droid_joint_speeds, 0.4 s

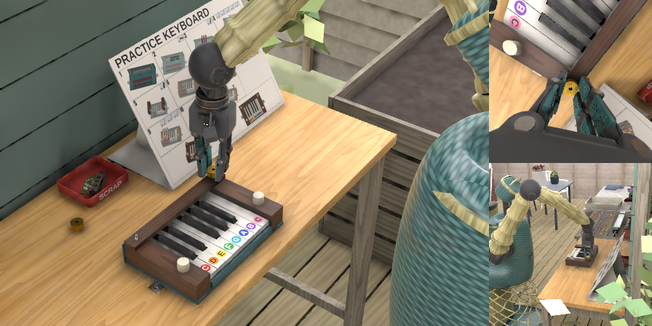R joints 147 8 41 113 -35 -50 130, 603 52 87, 1 1 -100, 95 31 1, 23. Torso joints 429. Camera -189 1017 1049, 47 -64 -61, -80 -60 0

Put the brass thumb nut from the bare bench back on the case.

[0.00, 0.00, 0.00, 0.00, 0.00, 0.00, 0.00, 0.65, 0.001]
